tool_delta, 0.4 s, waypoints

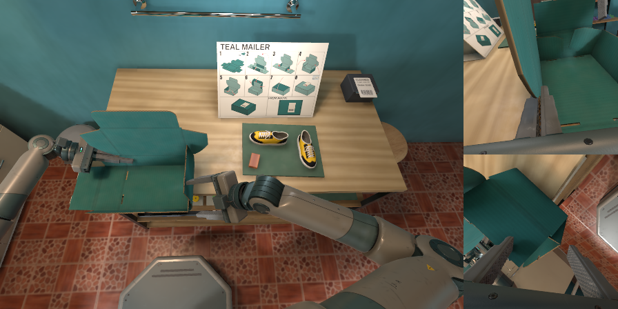R -78 692 201, -70 70 17, 31 50 -81, 93. L -338 774 368, 94 34 2, 3 -1 -100, 2. Base. Camera 830, 4 89 45, 100 -4 0

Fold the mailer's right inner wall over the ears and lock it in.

R486498546508499490514 L499500500500500499499 B500501500
